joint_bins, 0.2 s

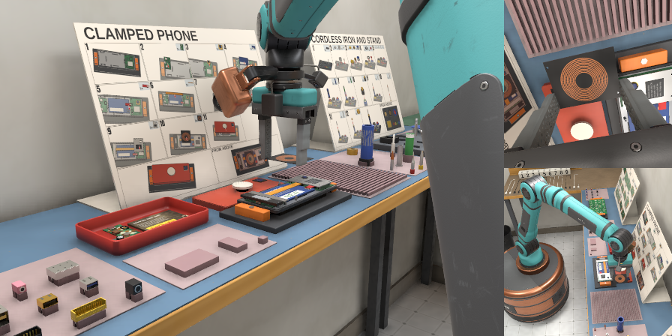R joints 55 22 81 0 76 -133, 533 -666 63, 0 -1 -100, -98 20 0, 69. Camera 179 99 248, 47 -85 -24, -88 -48 -1

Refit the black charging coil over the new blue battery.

126 113 149 128 122 130 146
